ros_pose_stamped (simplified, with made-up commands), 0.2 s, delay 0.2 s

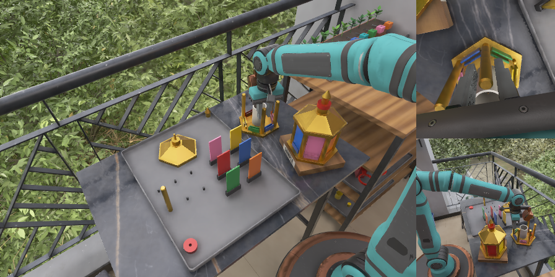R 636 23 830, 0 0 -100, 18 98 0, 25. Camera 5 480 1479, 67 -24 -71, -40 -91 -8
pose: {position: {x: 0.6361, y: 0.0228, z: 0.8297}, orientation: {x: 0.091, y: 0.996, z: 0.001, w: 0.000}}
gripper: {position: 0.0251}

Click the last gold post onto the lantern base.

pose: {position: {x: 0.6363, y: 0.0226, z: 0.8377}, orientation: {x: 0.091, y: 0.996, z: -0.001, w: -0.001}}
gripper: {position: 0.0379}
